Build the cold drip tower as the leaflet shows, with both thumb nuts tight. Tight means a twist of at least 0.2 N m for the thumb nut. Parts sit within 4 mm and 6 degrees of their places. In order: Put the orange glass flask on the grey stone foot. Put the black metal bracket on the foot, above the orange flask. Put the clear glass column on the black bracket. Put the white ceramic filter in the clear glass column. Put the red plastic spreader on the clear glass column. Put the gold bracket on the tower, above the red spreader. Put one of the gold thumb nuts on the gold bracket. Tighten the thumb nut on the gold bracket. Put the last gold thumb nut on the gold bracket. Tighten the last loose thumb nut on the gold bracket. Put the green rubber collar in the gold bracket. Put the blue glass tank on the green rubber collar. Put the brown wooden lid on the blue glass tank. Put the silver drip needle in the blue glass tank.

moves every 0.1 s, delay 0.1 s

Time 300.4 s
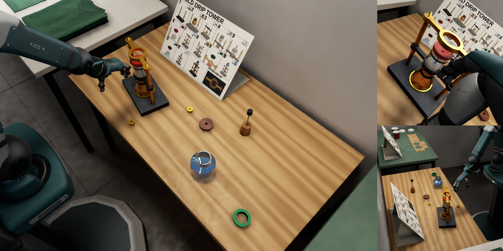C556 R434689425486598512569501573084t516497625i524596626m506597625e395570344

R518550480505514503500
R519551480505515503500
R519550480505515503500
R518548481505514503500
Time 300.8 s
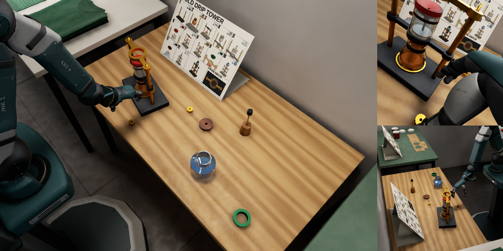C556 R441711418484596523583500556084t516497625i524596626m506597625e408576361

R516544482505513502500
R513534485504510501500
R509523490502507501500
R505511494
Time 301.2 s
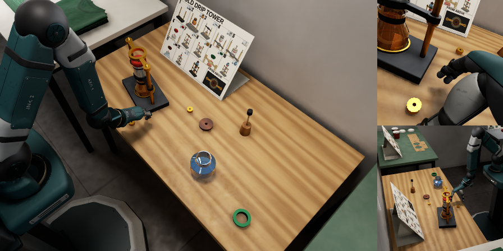C556 R446728411485594532591500542084t516497625i524596626m506597625e425590375

hold
R501500499
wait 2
Rt500499500i499502500m500494499
Rt499496500i496505500m499473492
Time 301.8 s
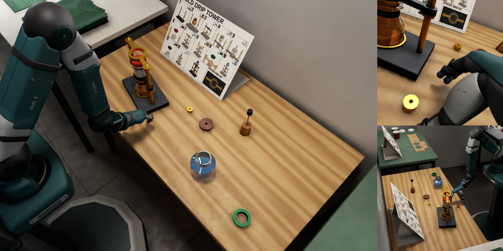C556 R447729411486594532592500540084t516497625i524596626m506597625e427593376

Rt499493499i493508499m499453470
Rt500492498i493507498m500456455
hold
hold
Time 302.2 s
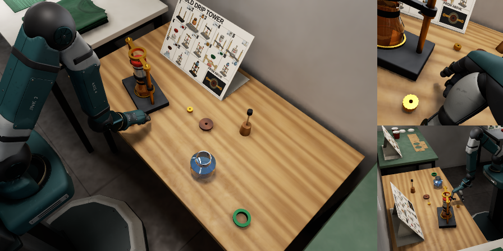C556 R447729410486594532592500540072t515491624i518603625m505551598e427593376

Rm501498493
Rm501500494
hold
hold
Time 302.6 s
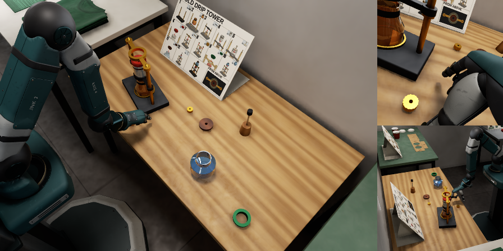C556 R447729411486594532592500540072t515488623i516606624m506544577e427593376

hold
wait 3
R494503507500497500500t500508502i500496502
R487506514500495500500t500518502i499489502
R486509515500494500500i499489501
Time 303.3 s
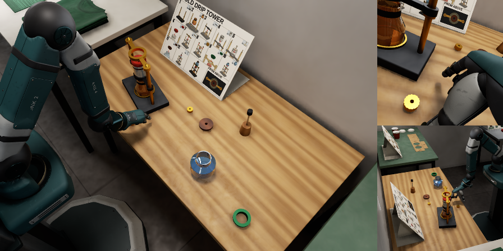C556 R446730412485594532591500542071t515489623i516605624m507544574e427594377

R489512512501495500500t500512500i500487500
R493514507t500510500i500489500
R497514503t500512500i500488500
R499509501500500500500t500511500i500488500
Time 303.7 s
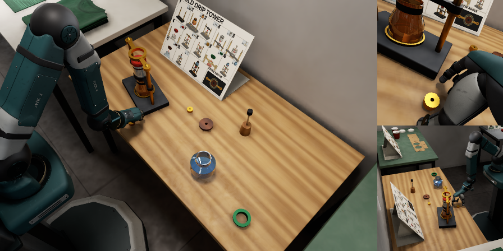C556 R442735417484594531588500547045t515507625i515589625m507544574e427599384

R500503500t500503500i500490500
Rt500502500i500495500
Rt500501500i500497500
Rt500502500i500499500
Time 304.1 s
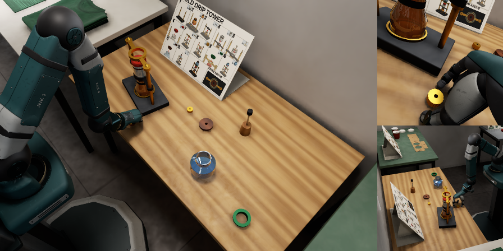C556 R441737417483594531588500547030t515515625i515576625m507544574e428601385

Ri500496500
Rt500504500i500495500
Rt500512500i500488500
Rt500512500i500488500
